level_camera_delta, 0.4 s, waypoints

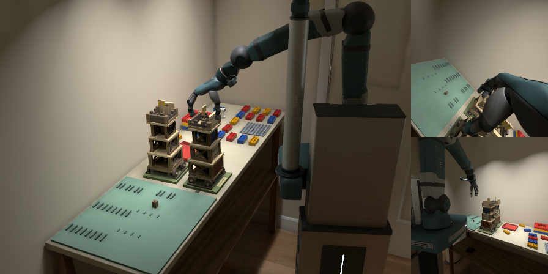R -22 574 1352, -7 100 -3, -96 -6 29, 73, tips 15 3 125, 21 91 126, 4 90 126. Base. Camera 931, -1 44 90, 100 3 0

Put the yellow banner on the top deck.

R499501495499500499499t500500500i500500500m500500500 B500500500
